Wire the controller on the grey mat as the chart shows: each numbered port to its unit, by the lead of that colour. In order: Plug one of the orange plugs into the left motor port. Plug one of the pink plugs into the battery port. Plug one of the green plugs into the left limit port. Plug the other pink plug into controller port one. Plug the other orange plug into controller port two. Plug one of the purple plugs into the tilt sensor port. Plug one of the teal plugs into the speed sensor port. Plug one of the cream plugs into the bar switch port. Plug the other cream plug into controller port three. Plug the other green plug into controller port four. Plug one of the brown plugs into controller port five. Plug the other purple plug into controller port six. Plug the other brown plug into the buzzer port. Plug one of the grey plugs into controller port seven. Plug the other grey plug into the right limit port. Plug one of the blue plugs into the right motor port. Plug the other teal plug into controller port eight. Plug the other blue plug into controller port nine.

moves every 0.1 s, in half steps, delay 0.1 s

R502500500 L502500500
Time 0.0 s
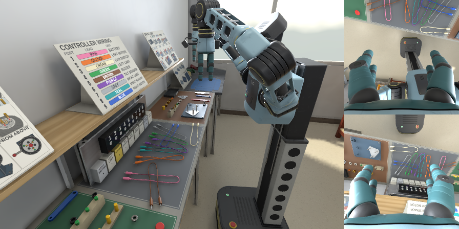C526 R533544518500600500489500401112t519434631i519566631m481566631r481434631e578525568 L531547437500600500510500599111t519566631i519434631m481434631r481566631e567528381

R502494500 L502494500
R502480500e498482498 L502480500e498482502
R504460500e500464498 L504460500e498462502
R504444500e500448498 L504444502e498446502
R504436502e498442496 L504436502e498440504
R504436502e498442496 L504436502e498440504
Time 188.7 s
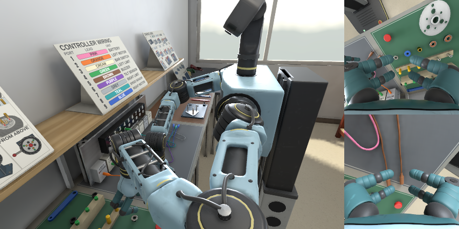C526 R482654395500600500599500514025t519479609i519521609m481521609r481478609e506575464 L470622346500600500437500423026t519521609i519479609m481479609r481521609e517561285

R502502501500500500500
hold
hold
hold
R501512504498498501500t500505500i500495500m500495500r500505500
R501528504496496499500t500502499i500496498m500496498r500505498
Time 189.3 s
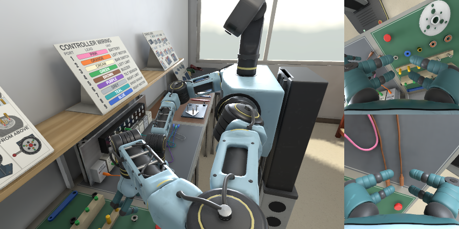C526 R482655395500600500599500514025t519479609i519521609m481521609r481478609e506575464 L470622346500600501437500423026t519521609i519479609m481479609r481521609e517561285

R501546504494496500500t500504500i500496500m500496500r500504500
R501554504491496498500t500503498i500495497m500495497r500505497
R502552501491498498500t500500501i500500501m500500501r500500501
R502542501t500502499i500496498m500496498r500505498
R502528501496500501500t500500502i500501502m500501502r500499502
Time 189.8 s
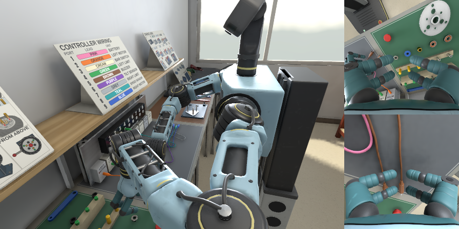C526 R482663395501600496599499517015t519484608i519515607m481516607r481484608e508580464 L470622346500600501437500423026t519521609i519479609m481479609r481521609e517561285

Rt500500501r500499501
hold
R502500501498500501500
R502498501
hold
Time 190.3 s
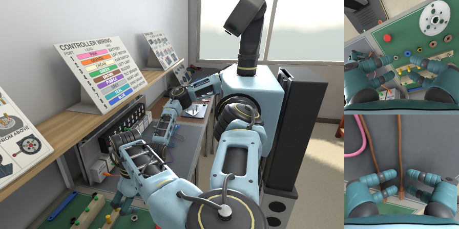C526 R482667395501600495599500517016t519484609i519516609m481516609r481484609e508582464 L471622346500600501437500423026t519521609i519479609m481479609r481521609e517561285

Rt500505500i500495500m500495500r500505500
hold
Rt500505500i500495500m500495500r500505500
Rt500505500i500495500m500495500r500505500
Rt500505500i500495500m500495500r500505500
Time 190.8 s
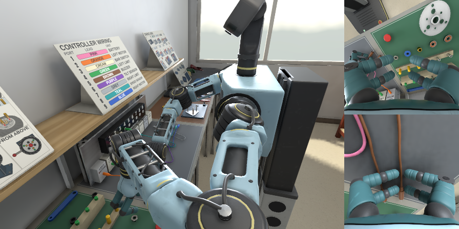C526 R482666395501600494599500517007t519489609i519511609m481512609r481488609e508582464 L470622346500600501437500423026t519521609i519479609m481479609r481521609e517561285

Rt500505500i500495500m500495500r500505500
Rt500503500i500497500m500499500r500501500
Rt500503498i500496497m500495497r500505497
Ri500495496m500494496
Rr500505497
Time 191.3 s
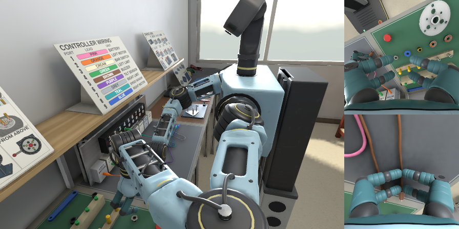C526 R482666395501600494599500517000t519494610i519507610m481508610r481492609e508582464 L471622346500600501437500423026t519521609i519479609m481479609r481521609e517561285

hold
Rt500503498r500505497
Ri500495497m500494497
Ri500494496m500494496r500506496
R502498501t500504497m500493495r500507495
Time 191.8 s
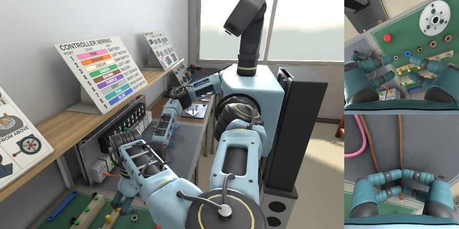C526 R482666395501600494599500517000t519494609i519506609m481507609r481493609e508582464 L471622346500600501437500423026t519521609i519479609m481479609r481521609e517561285

R502486501i500493495
R502468501m500492495r500508495
R501440502t500505497i500492495m500491494r500509494
R502414501500504500500t500505496i500492494m500491493r500509493e486454517
R504388501500514500500i500491493m500490492r500510492e486444523
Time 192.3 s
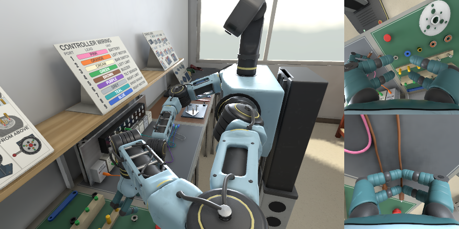C526 R482661395501600494599500517000t519495608i519506609m481507609r481493609e508580465 L470622346500600501437500423026t519521609i519479609m481479609r481521609e517561285

R507374504498526499500t500506496e486434531
R515380514491538498500t500506495i500490492m500489491r500511491e494446552
R522398531484546501500r500511491e504458576
R534430559477552500500t500507495i500489491m500488490r500512490e520478611
R544458585472556498500t500507495e541496640
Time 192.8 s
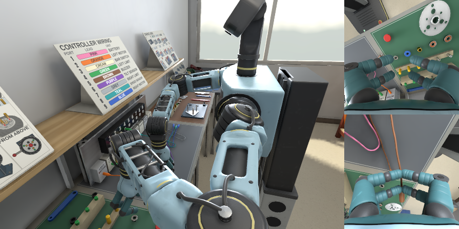C526 R484638398498599489600501495000t519495608i519505608m481507609r481493609e506569474 L470622346500600501437500423026t519521609i519479609m481479609r481521609e517561285

R554482611465564494500t500507494i500489490m500487489r500513489e570510665
R560494626460570491500i500488490e604520682
R563496636454574486500t500508494i500488489m500487488r500514488e637520683
R560490639451576483500t500508494i500487489m500486488
R555486638448576478500t500508493i500487488m500486487r500514487
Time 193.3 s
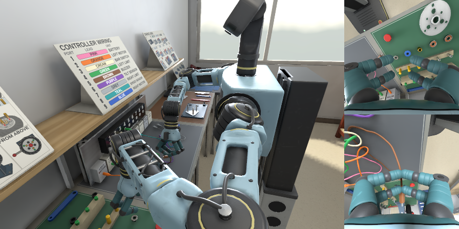C526 R494635420492593465588490453000t519495608i519505608m481507609r481493609e520570506 L470622346500600501437500423026t519521609i519479609m481479609r481521609e517561285

R551482637444574473500t500509493i500486488m500485486r500515487
R547480638442572467500
R542476636442568465500
R531476626443564463500
R515480614446556464500
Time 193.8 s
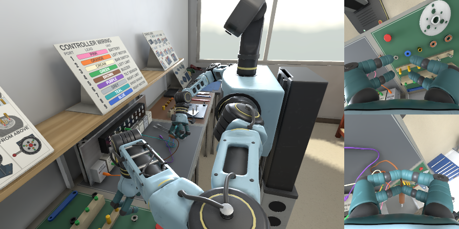C526 R503630446484577438551452428000t519495608i519505608m481506609r481493609e562569530 L471622346500600501437500423026t519521609i519479609m481479609r481521609e517561285

R486486594447550463500
R453494572450544465500
R415502552452540464500
R384508538454534464500e417532495
R363510530456530465500
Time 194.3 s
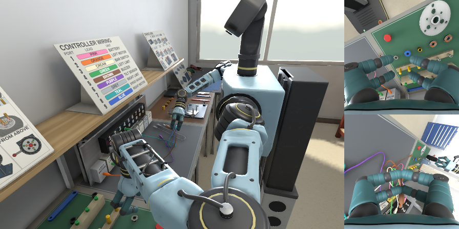C526 R496628462478556420512421440000t519495608i519505608m481506609r481494609e576567532 L471622347500600500437500423026t519521609i519479609m481479609r481521609e516561285

R354510529461526468500
R351506532472520477500e387560464
R355502532485514486500e395564454
R370500532e403564447
R390500528e415552446
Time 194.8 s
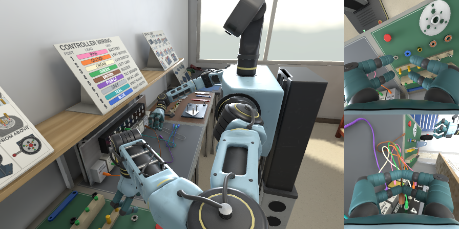C526 R467629468476542413489409459000t519495608i519505608m481506609r481494609e554577527 L470622347500600500437500423026t519521609i519479609m481479609r481521609e517561285

R417502522
R442502517
R467502510
hold
R496500501
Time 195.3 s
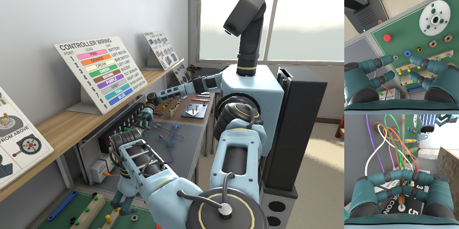C526 R453629472475542413488409459000t519495608i519505608m481506609r481494609e540584518 L470622346500600500437500423026t519521609i519479609m481479609r481521609e517561285

hold
hold
hold
hold
R501498502499496498500
R500496506499490496500
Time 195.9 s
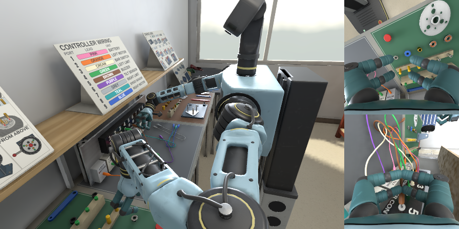C526 R452629472475543413488410459000t519495608i519505608m481506609r481494609e540584518 L471622346500600500437500423026t519521609i519479609m481479609r481521609e517561285

R498496509498482492500
R498494509497478490500
R497494505498482492500
R494496502498488494500
R491498498
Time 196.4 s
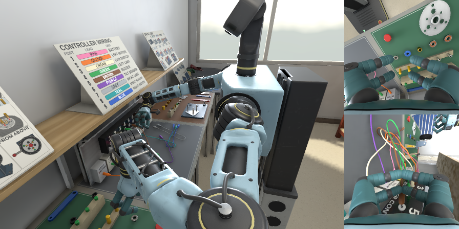C526 R452629474487542410488409459000t519495608i519505608m481506609r481494609e533584513 L470622346500600500437500423026t519521609i519479609m481479609r481521609e517561285

R491502497
R492500500501502502500
R493498504501504502500
hold
R502500501500500500500
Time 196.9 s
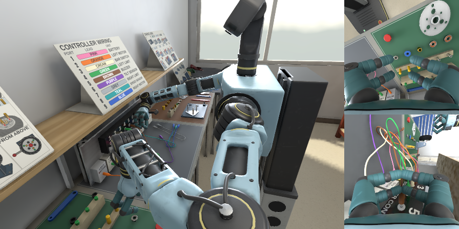C526 R450629474488542410488409459000t519495608i519505608m481506609r481494609e529584510 L471622346500600501437500423026t519521609i519479609m481479609r481521609e517561285

Rr500515486
hold
hold
hold
hold
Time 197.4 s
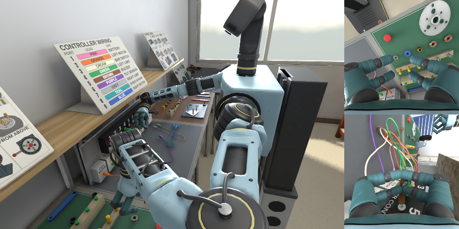C526 R450629474488542410488409459000t519495608i519505608m481506609r481494609e529584510 L471622346500600500437500423026t519521609i519479609m481479609r481521609e517561285

R502498499
R501498502501502502500
R497496505501506502500
R495496510501510504500
R493494512501512504500
R489494514502510506500
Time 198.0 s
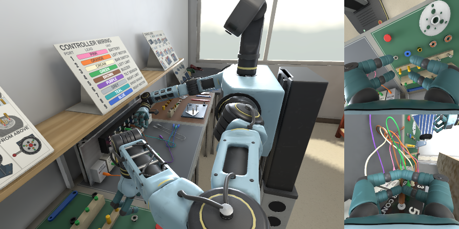C526 R450629474486542410488409459000t519495608i519505608m481506609r481494609e530584511 L471622346500600501437500423026t519521609i519479609m481479609r481521609e517561285

R487496514501508504500
R484498511501506504500
R484498509
R481498508
R480498510
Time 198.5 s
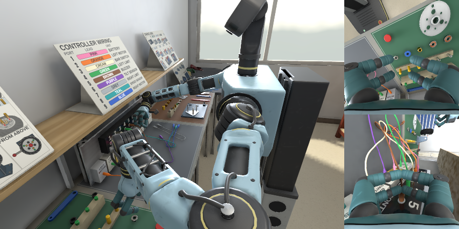C526 R448628475481543412488410459000t519495608i519505608m481506609r481493609e531584511 L471622346500600501437500423026t519521609i519479609m481479609r481521609e517561285

R478498511
R499502502500500500500
R499500502
hold
hold
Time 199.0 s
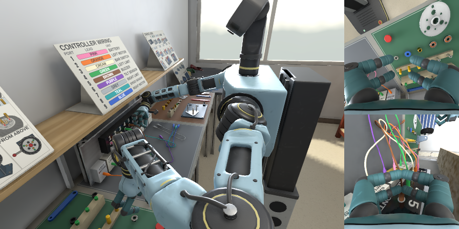C526 R447628476481543412488410459000t519495608i519505608m481506609r481493610e530584510 L471622346500600501437500423026t519521609i519479609m481479609r481521609e517561285

hold
hold
R501498502498502501500
R502498501t500506495i500490491m500489489r500512489
R507496504t500496499i500501497m500500495r500500495
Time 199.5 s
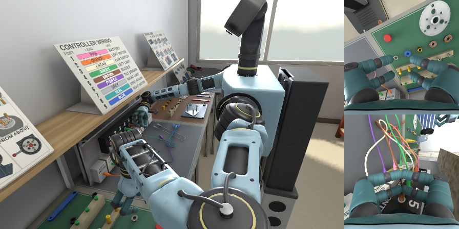C526 R447628476481543412488410459000t519495608i519505608m481506609r481493610e530584511 L471622346500600500437500423026t519521609i519479609m481479609r481521609e516561285

R513494509t500487501i500513501m500512499r500489499
R529488512i500515501m500514500r500485500
R548486515t500488502i500513502m500514502
R576486505501502502500m500507501
R600488491r500497500
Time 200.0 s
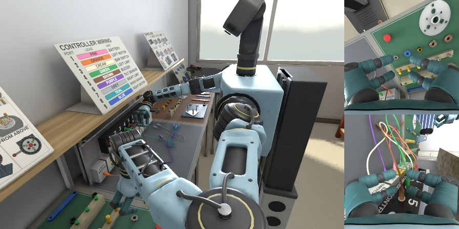C526 R451627477480542412488409459019t519482609i519518609m481519609r481481609e535584515 L470622346500600501437500423026t519521609i519479609m481479609r481521609e517561285

R614490483503504495500t500499500i500502500e612476563
R616492484510508485500i500501500
R602498499530518466500
R583504521554526449500
R562510546575538436500
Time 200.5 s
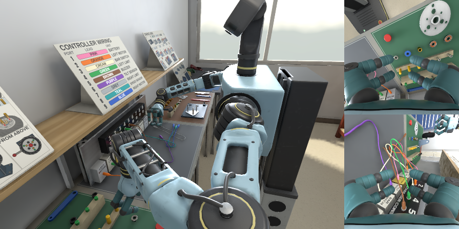C526 R471626476478549416480413455026t519479609i519521609m481521609r481478609e557579527 L471622347500600500437500423026t519521609i519479609m481479609r481521609e517561285

R545516566592548429500
R529528577602556435500
R519542578604560444500
R509560566594554460500e430488483
R507578550578544473500
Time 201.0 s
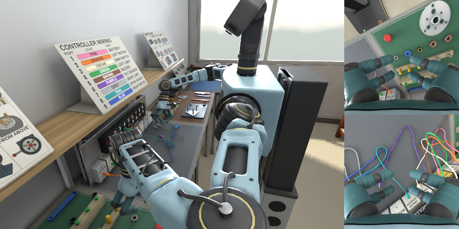C526 R481632488492593464433468433026t519479609i519521609m481521609r481478609e558568530 L471622346500600500437500423026t519521609i519479609m481479609r481521609e517561285

R503594532552528485500
R503600516
R502588508
R502568501
R502540501
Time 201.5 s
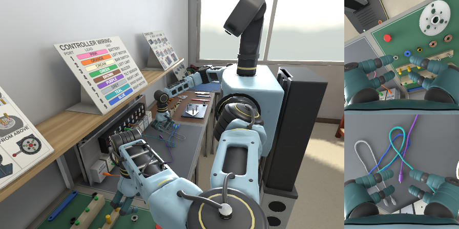C526 R481649495501600498418500442026t519479609i519521609m481521609r481478609e548572526 L470622346500600500437500423026t519521609i519479609m481479609r481521609e517561285

hold
R502506499
R502500499501500502500
R502500499
hold
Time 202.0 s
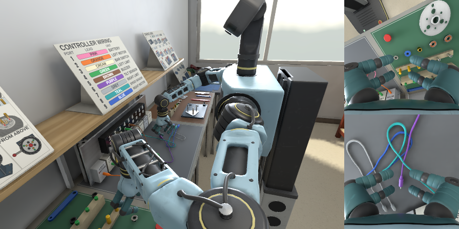C526 R481654495500600499418500442026t519479609i519521609m481521609r481478609e547574525 L471622346500600500437500423026t519521609i519479609m481479609r481521609e517561285

hold
R493508512502502501500t500501499i500498499m500498499r500501499
R486520523502506501500t500503498i500495498m500495498r500505498
R482538530503508503500t500501499i500498499m500498499r500502499
R482550530504508505500t500503499i500495498m500495498r500505498
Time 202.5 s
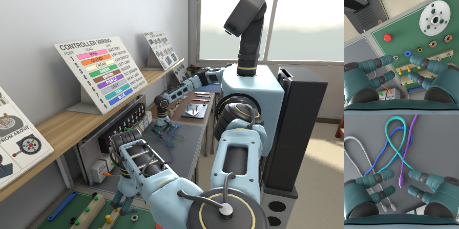C526 R480656497499600500417500444022t519481608i519519608m481519608r481481608e547574525 L471622346500600500437500423026t519521609i519479609m481479609r481521609e517561285

R492556517506506507500t500500501i500499500m500499500r500501500
R502552499506504507500t500502500i500496499m500496499r500504499
R514536483506502507500t500499501i500502502m500502502r500499502
R519520473r500498502
R516506477t500499501
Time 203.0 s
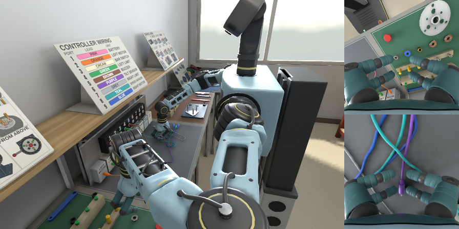C526 R479666499496600504415499447019t519482608i519516608m481517608r481483608e545578523 L471622346500600500437500423026t519521609i519479609m481479609r481521609e517561285

hold
Ri500501500
R504500499i500501500
hold
hold
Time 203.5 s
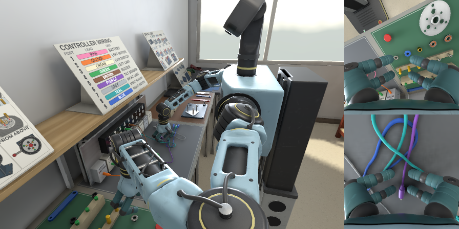C526 R480666497495600504415498447022t519481609i519519609m481518609r481481609e546579523 L471622346500600500437500423026t519521609i519479609m481479609r481521609e517561285

hold
Rt500505500i500495500m500495500r500505500
hold
Rt500505500i500495500m500495500r500505500
Rt500505500i500495500m500495500r500505500
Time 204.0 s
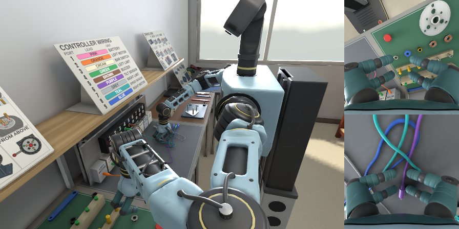C526 R481666497495600504416498447014t519485609i519516609m481515609r481485609e546578523 L471622346500600500437500423026t519521609i519479609m481479609r481521609e517561285

Rt500505500i500495500m500495500r500505500
Rt500505500i500495500m500495500r500505500
Rt500505500i500495500m500500499r500499500
Rt500505501i500495500m500501500r500499500
Rt500505500i500495499m500501499
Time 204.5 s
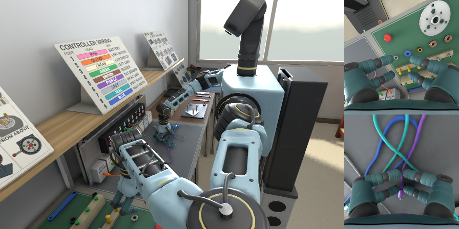C526 R481666497495600504415498447001t519492609i519509609m481511610r481488610e546578523 L471622346500600500437500423026t519521609i519479609m481479609r481521609e517561285

Rt500505500i500495500
Rt500506499i500494499
Rt500502498i500496497m500497498r500503498
Rt500504496i500494495m500494497r500506496
Ri500493495
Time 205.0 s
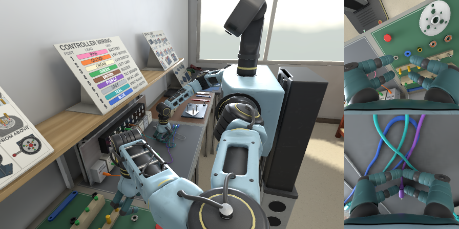C526 R481666497495600504415498447000t519495610i519508611m481511608r481488609e546578523 L471622346500600500437500423026t519521609i519479609m481479609r481521609e517561285

Ri500494496r500504498
hold
hold
Rt500503497m500497499
Rt500499498i500499497m500500499r500500499
Rt500493499i500505499m500504501r500496501
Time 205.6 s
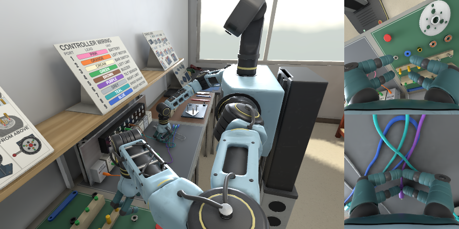C526 R481666497495600504415498447000t519495610i519508610m481510608r481490608e546578523 L471622346500600500437500423026t519521609i519479609m481479609r481521609e517561285

Rt500491499i500508499m500506501r500494501
Rt500491500i500508500m500506501r500494501
R500500500i500505500m500505501r500496501
Rm500502500
hold
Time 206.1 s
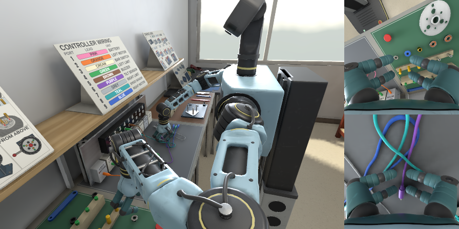C526 R481667497495600504416498447015t519484609i519516609m481516609r481484609e546579523 L471622346500600500437500423026t519521609i519479609m481479609r481521609e517561285

hold
R505500496
R507500494
Rt500500501e496494499
hold
